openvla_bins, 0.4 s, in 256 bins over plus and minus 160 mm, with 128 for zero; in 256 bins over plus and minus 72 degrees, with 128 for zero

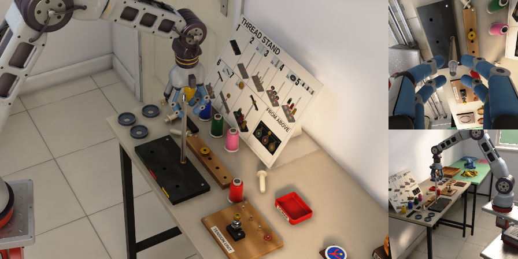R -21 -61 1754, -2 75 67, 95 -20 25, 24, tips 18 -20 147, 18 20 147, -18 20 146, -18 -20 146. Camera 1363, 3 -75 -66

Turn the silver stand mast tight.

136 122 135 130 59 67 48 128 128 128 128 128 128 128 128 128 128 128 128
